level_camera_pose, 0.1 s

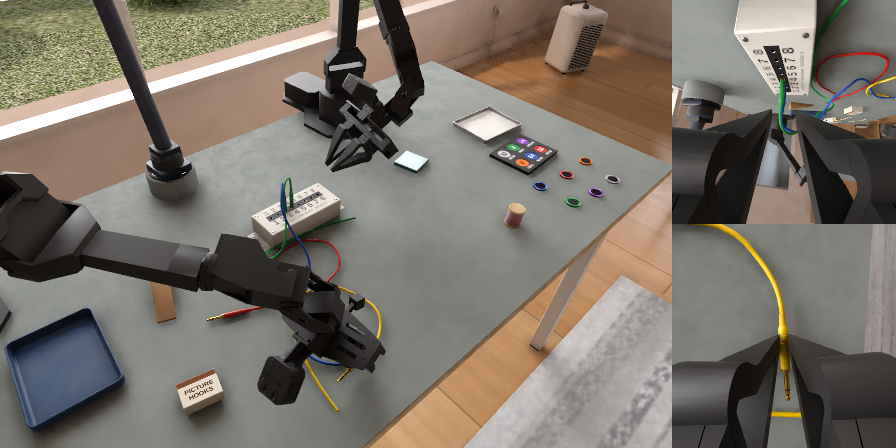R 41 609 382, 39 91 14, 72 -21 -66, 6. L 4 517 739, -72 57 -39, 49 2 -87, 20. Camera 1395, 1 67 74, 100 -2 0
R510652346539591514572479434006 L501629435428557461549502413020

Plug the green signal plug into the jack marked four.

R510653344539592507562479424000 L501629435428557461549503413020
